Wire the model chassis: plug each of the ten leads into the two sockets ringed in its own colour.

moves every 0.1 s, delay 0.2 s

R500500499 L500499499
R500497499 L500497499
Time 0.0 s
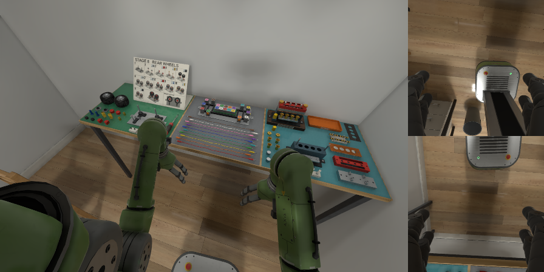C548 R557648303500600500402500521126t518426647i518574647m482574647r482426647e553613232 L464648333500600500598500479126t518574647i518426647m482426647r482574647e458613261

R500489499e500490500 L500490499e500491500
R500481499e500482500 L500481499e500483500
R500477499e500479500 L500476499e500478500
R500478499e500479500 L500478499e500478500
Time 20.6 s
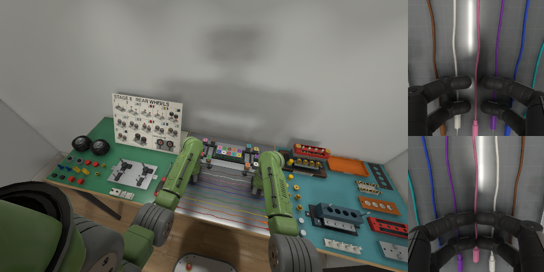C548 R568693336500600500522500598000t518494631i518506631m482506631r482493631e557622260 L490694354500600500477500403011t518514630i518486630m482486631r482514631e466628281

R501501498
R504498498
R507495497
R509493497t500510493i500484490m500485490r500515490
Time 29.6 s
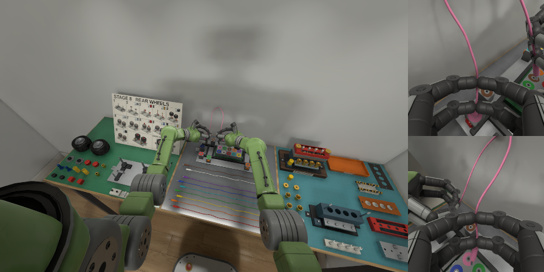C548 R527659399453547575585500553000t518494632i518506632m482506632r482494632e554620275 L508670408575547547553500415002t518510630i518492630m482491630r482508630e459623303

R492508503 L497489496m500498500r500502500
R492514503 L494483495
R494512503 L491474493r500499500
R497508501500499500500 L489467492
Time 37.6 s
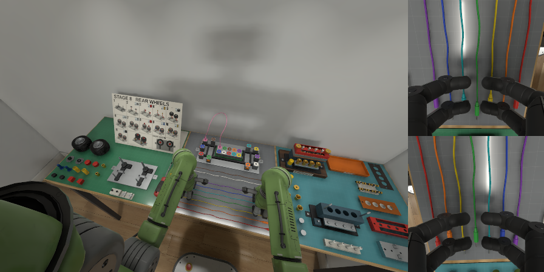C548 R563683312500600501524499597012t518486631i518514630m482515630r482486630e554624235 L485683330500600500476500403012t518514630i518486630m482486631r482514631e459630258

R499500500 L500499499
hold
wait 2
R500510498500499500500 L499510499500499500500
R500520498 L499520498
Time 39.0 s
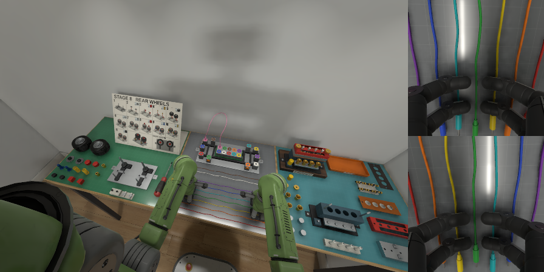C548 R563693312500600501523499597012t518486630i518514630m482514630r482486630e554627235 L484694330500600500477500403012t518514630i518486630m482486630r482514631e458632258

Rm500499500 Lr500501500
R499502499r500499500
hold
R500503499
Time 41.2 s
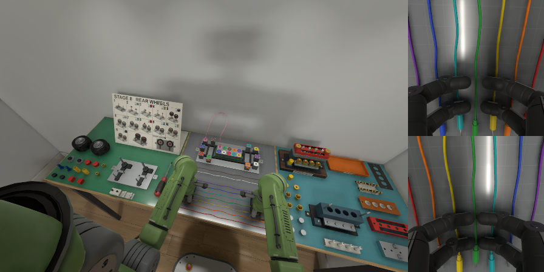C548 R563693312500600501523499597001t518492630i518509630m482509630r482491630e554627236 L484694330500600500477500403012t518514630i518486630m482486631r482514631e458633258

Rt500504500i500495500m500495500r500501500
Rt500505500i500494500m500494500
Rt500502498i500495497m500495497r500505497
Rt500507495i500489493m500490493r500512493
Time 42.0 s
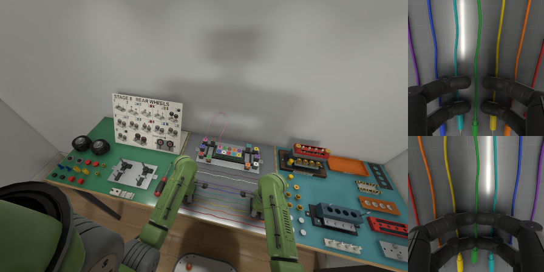C548 R563693313500600501523499597000t518494631i518506631m482505631r482493631e554627236 L484694330500600500477500403012t518514630i518486630m482486631r482514631e458633258

R509493497t500510494i500485491m500486491r500515491
R508494498t500507496i500490494m500490494r500510494 Lm500498501r500501501
R506496499t500506497i500491495m500492496r500509496
R503497499m500492495
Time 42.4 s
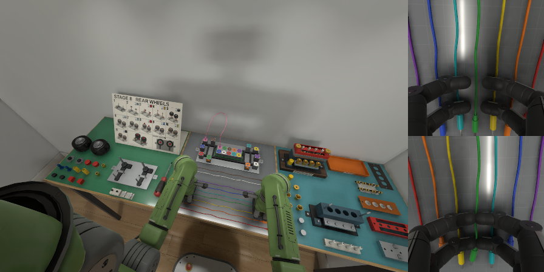C548 R566691311500600500523500597000t518494631i518506631m482505631r482493631e554626235 L484694330500600500477500403012t518514630i518486630m482486630r482514630e458632258

Rr500509495 Li500500501
hold
hold
hold
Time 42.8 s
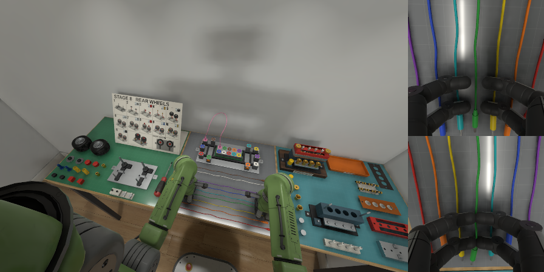C548 R567690311500600500523499597000t518494632i518506632m482506632r482493631e554626235 L484694330500600500477500403012t518514630i518486630m482486630r482514631e458633258

hold
R500500500 Lm500499501
hold
hold
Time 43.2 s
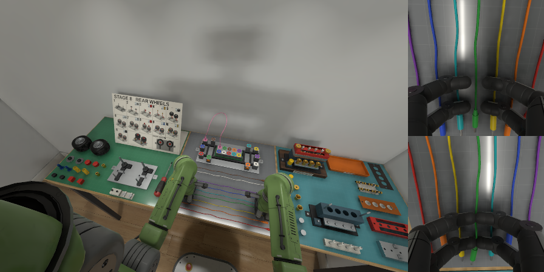C548 R567690311500600500523500597000t518494632i518506632m482506632r482493631e554626235 L484694330500600500477500403012t518514630i518486630m482486630r482514631e458633258

R500500500 Lt500498500i500503500m500502500r500498500
Lt500495500i500505500m500505500r500495500
L500503499
Lt500496500i500505500m500505500r500495500
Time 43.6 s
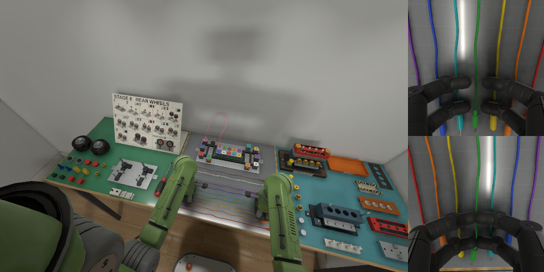C548 R567691311500600500523500597000t518494632i518506632m482506632r482493631e554626235 L484694330500600500477500403010t518513630i518487630m482486630r482514631e458633258

Lt500497500i500505500m500505500r500495500
R500500499 Lt500497500
Lt500497501i500504501m500504501r500496501
Lt500496500i500505500m500505500r500495500
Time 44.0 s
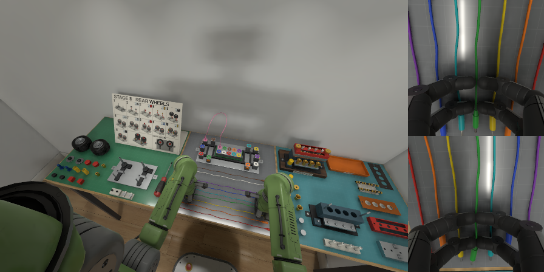C548 R567691311500600500523500597000t518494632i518506632m482506632r482493631e554626235 L485694330500600500477500403000t518508630i518493630m482492630r482508630e458633258

Lt500496500i500505500
Lt500495499i500506499m500506499r500494499
Lt500497498i500505497m500505497r500495497
Lt500493495i500511493m500511493r500489493
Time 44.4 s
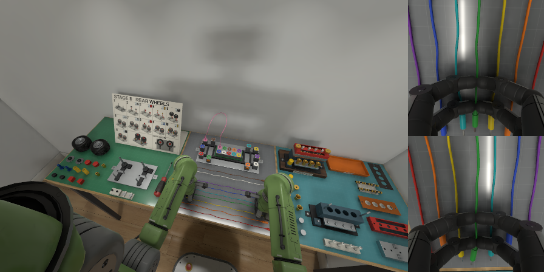C548 R567691311500600500523500597000t518494632i518506632m482506632r482493631e554626235 L485693330500600500477500403000t518507632i518494632m482493632r482507632e458632258

Lt500489492i500517488m500517488r500484488
Lr500483489
R500498500 L499502499t500489492
R500489503e501500503 L500493501
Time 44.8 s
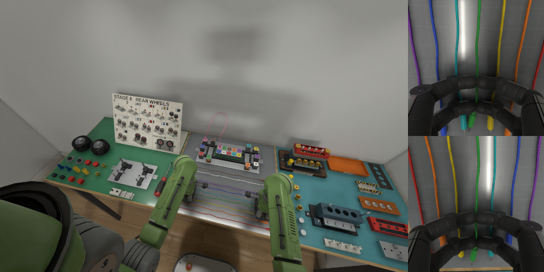C548 R567691311500600500523500597000t518494632i518506632m482506632r482493631e554626235 L485693330500600500477500403000t518506631i518494631m482494631r482506631e458633258

R501478507e501497508 L500481504r500484489
R501467515 L502466510501498498500e503492509
R501460522501501502500e502493513 L504457513502496495500i500517488e503490512
R501459527503503505500 L505460515502493492500
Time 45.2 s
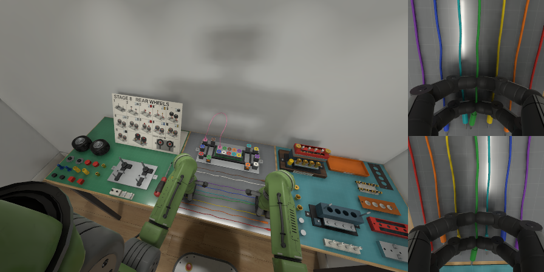C548 R567685313500600500523499597000t518494632i518506632m482506632r482493631e554625238 L485689331500600500478500403000t518506631i518495631m482494631r482506631e459631260

R501462531504505508500 L505466516503490489500
R500468533506506510500 L504472516504489487500
R500473532508508512500 L504476515504489487500
R499478533508509513500 L505479516504489487500
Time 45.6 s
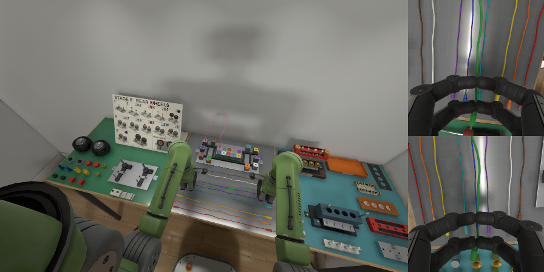C548 R567669326492599506528497596000t518494632i518506632m482506632r482493631e557621249 L487673338514599505490506401000t518506631i518495631m482494631r482506631e459628263

R499481534508508513500t500506496i500490494m500491494r500510494 L506479517504489487500
R499484535509508512500t500507495i500489493m500489493r500511493 L506481519504489487500
R498486536509509512500t500508494i500487492m500488492r500513492 L506483520504488487500
R497488535509509513500t500509494i500486491m500486491r500514491 L506485520504488487500
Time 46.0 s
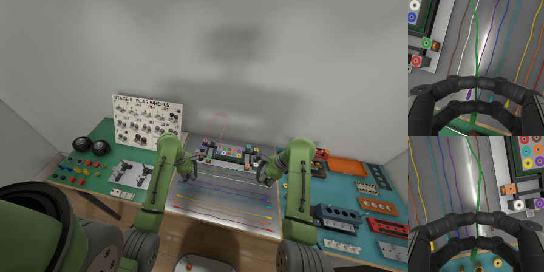C548 R567660342475595519541493591000t518494632i518506632m482506631r482493631e561617258 L490664346531594514508512401000t518506631i518495631m482494631r482506631e459626265

R496489535509508513500t500510493i500484490m500485490r500516490 L506487521504489487500
R495490535509508512500t500511492i500483488m500483489r500517489 L507488521505489487500
R493490535509509512500 L508490521505488487500
R489491534509509513500 L507490522504488487500
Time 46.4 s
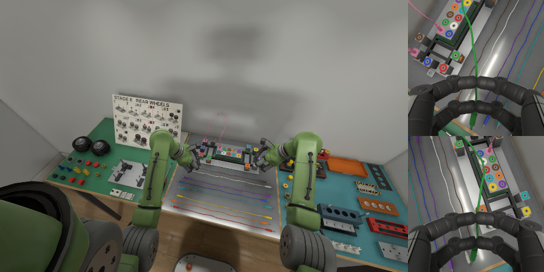C548 R565655358461586534553491584000t518494632i518506632m482506631r482493631e565616266 L493658356545585526528514405000t518506631i518495631m482494631r482506631e458627266

R486493532509509513500 L507490522504489487500
R484494531509509513500 L508491521505489486500
R481495529509509513500 L509492520505489486500
R477496527510509512500m500484488 L510492519505488487500
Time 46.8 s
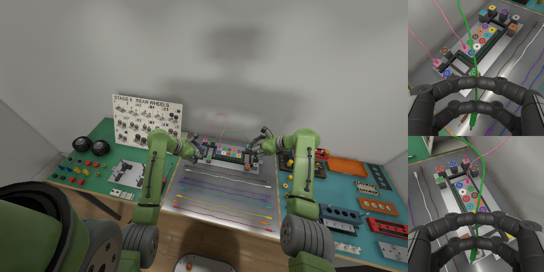C548 R560650373451572549566493575000t518494631i518506632m482505631r482493631e566617270 L497653366555574539546512412000t518506631i518495631m482494631r482506631e458629268

R472498525510509512500 L511492519505488487500
R466500524508508511500 L514493518505489487500
R461504523507506510500 L518495516504489487500
R458513522505504506500 L526505512503490489500
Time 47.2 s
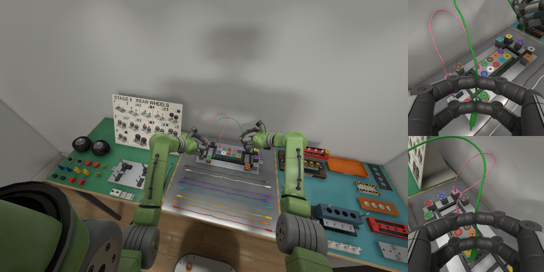C548 R549649386447555564576497565000t518494631i518506632m482505631r482494631e563620272 L502650376560559554563506422000t518506631i518495631m482494631r482506631e458631267

R460522520 L532518507503493492500
R467531516501501501500 L527532502502496496500
R476537511 L516539500
R486532505 L507534499
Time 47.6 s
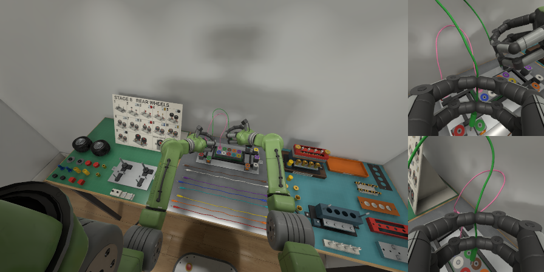C548 R533654396446548569579500562000t518494631i518506632m482505631r482494631e558622277 L513654382561548564572500431000t518506631i518495631m482494631r482506631e460634266

R493521500 L503521498
R498511498t500510493i500485490m500486490r500515490 L501510497
Rt500507495i500490493m500490494r500510494
Rt500506496i500491495m500492495r500509495
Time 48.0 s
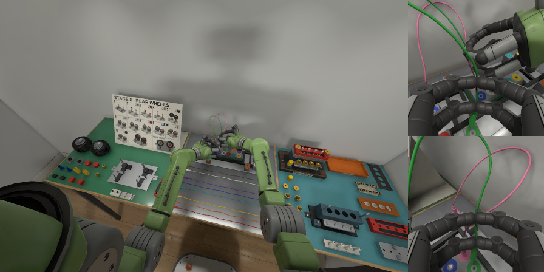C548 R528666399446547570579500561000t518494631i518506632m482505631r482494631e557624279 L516666381560548564573500432000t518506631i518495631m482494631r482506631e460636266

hold
hold
hold
hold
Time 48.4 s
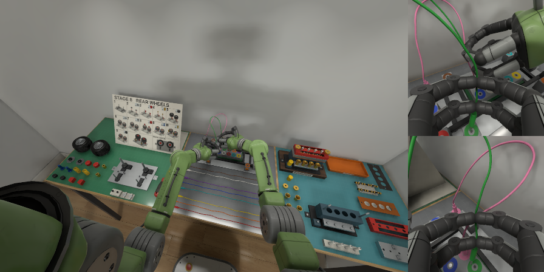C548 R528667399446547570579500561000t518494632i518506632m482506632r482493631e557624279 L516667381560548564573500432000t518506631i518495631m482494631r482506631e460636266

R502500499 L501503499
R505500500 L502506498
R504502500 L501505498
R501503499
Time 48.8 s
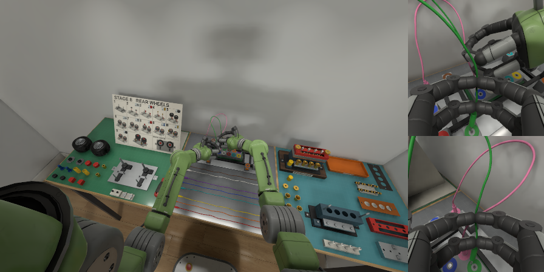C548 R528667399446547570579500561000t518494632i518506632m482506632r482493631e557624279 L517668381560548564573500432000t518506631i518495631m482494631r482506631e460636266

R500505499 L500501499
R500505499 L500503499
R500504498 L499504499
R500502497 L498502498
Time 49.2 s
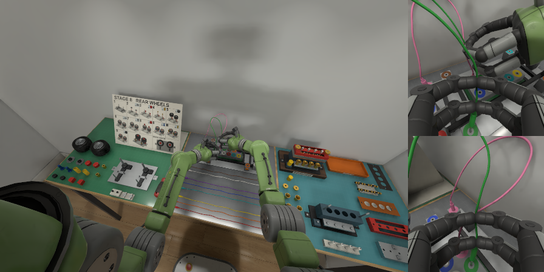C548 R529669399446547570579500561000t518494632i518506632m482506632r482493631e557624280 L517669381560548564573500432000t518506631i518495631m482494631r482506631e460636266

R501501494 L496501496t500490493i500515490m500514491r500486491
R501501491i500490494m500490494r500510494 L493501494t500491494i500514491m500513492r500487492
R501502489 L491501494500500500500t500490493i500515490m500515491r500486491
R501504489t500505497i500493496m500493496r500507496 L491503493t500489492i500516489m500516489r500484489
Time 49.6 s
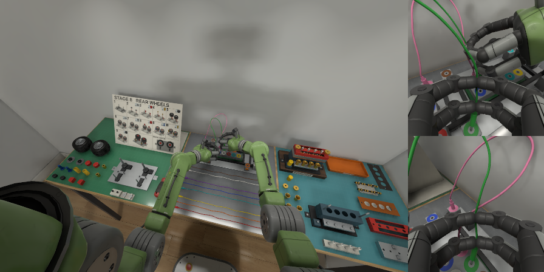C548 R529669398446547570579500561000t518494632i518506632m482506632r482493631e557625278 L516669381560547564573500432000t518506631i518495631m482493631r482506631e460637265

R501506491 L492506494t500490493i500515490m500515490r500485490
R500508493 L494508496t500493495i500511493m500511493r500489493
R500511495 L497511497t500495497i500508496m500508496r500493496
R500514497 L499512498i500507496m500507496
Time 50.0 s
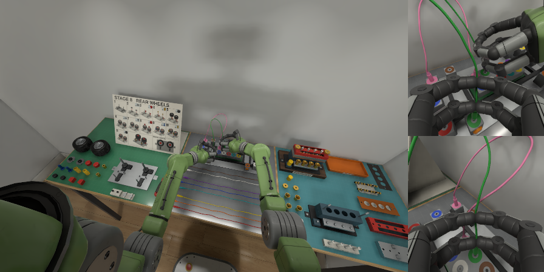C548 R530669396446547570579500561000t518494632i518506632m482506632r482493631e557626277 L513669380560547564573500432000t518506631i518495631m482493631r482506631e459637264

R500515497 L500515497
R500514497 L500516497t500495497
R500516497 L500515497
R500517497 L500516498
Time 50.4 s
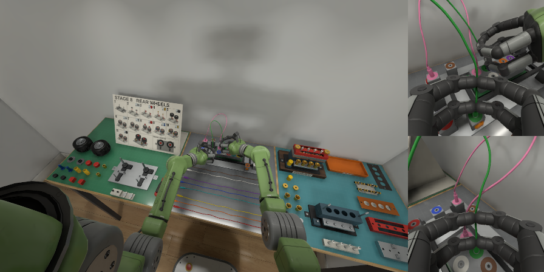C548 R530672396446546570579499561000t518494632i518506632m482506631r482493631e557627277 L512672380560546565573500432000t518507632i518495632m482493631r482507631e459638264

hold
hold
hold
R499511497 L500510497r500493497
R499505497t500502497i500496496m500496497r500504497 L499505497t500498498i500503497m500503498r500496498
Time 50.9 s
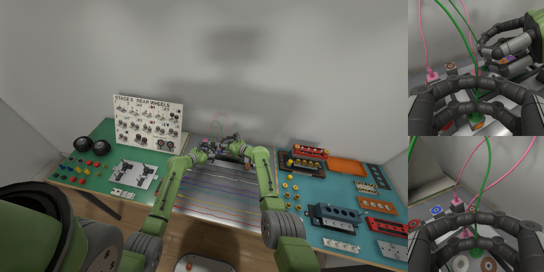C548 R531672397446546571579499561000t518494632i518506632m482506631r482493631e558627278 L512672381560546565573501432000t518507632i518495632m482493630r482507630e459638266

R500502497t500496498i500503498m500503498r500498499 L500501498t500503498i500497498m500497499r500503499
R500499497t500493499i500508499m500507499r500494500 L500498498t500507499i500492499m500493500r500507500
R500498497t500493500i500509500m500508500r500493500 L500498497t500508500i500491500m500492501r500508501
R500494497i500506501 L499495497t500505501i500494501m500493501r500507501
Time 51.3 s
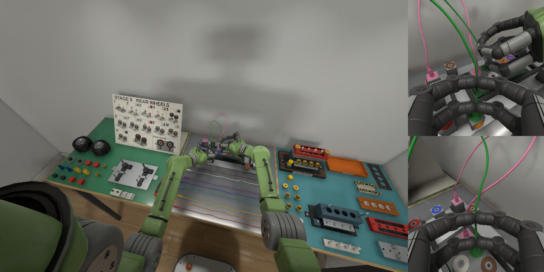C548 R530672394446547570579500561000t518492630i518507630m482508630r482491630e557627275 L512672379560548564573500432000t518508630i518493630m482492630r482508630e459637263

R502487494m500503500r500497500 L496487494t500502500m500497500r500503500
R506477490r500499500 L493477491m500500499
R509464486 L491464488500501501500m500501500r500499500
R511456482500500499500m500499500e501498492 L489456486499503504500e498494495
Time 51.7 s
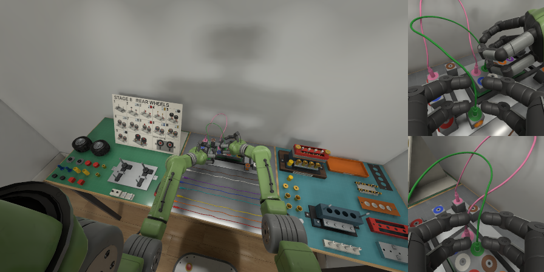C548 R531668393446547570579500561012t518486631i518514631m482514630r482486630e557627272 L511668377560547564573500432012t518514631i518486631m482485631r482515631e458636260

R511461471499498496500 L489462484499507509500
R510473460497496494500 L490474484498511513500
R508486457494494490500 L490487482497512515500
R506495459493492487500 L490495481497512515500
